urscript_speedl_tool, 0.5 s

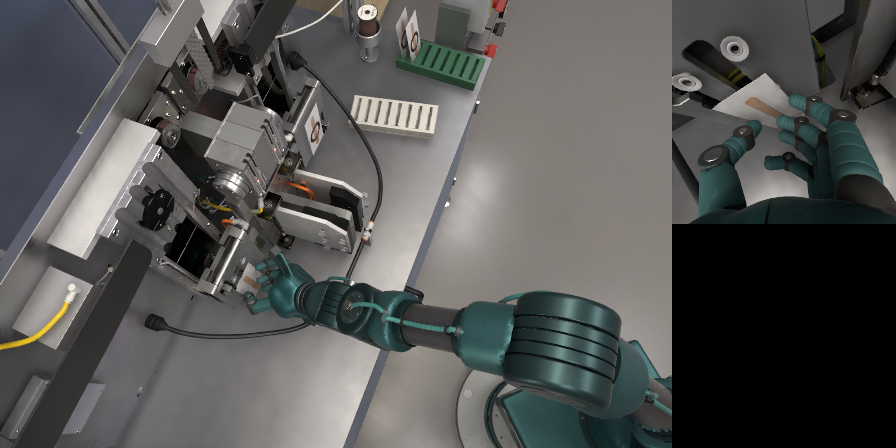R -241 968 228, -70 64 32, 63 34 70, 20, tips 0 -38 144, 35 13 146, 12 -1 140, -12 1 141, -35 -17 119. Camera 1035, -9 94 34, 100 10 0

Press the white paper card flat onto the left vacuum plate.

speedl(in_tool([-0.004, 0.011, 0.009, 0.00, 0.00, 0.00]), a=5)
rq_move(191)
set_thumb([0.000, -0.038, -0.007])
set_index([0.000, 0.015, 0.006])
set_middle([0.000, 0.000, 0.000])
set_ring([0.000, 0.000, 0.000])
set_little([0.000, 0.000, 0.000])
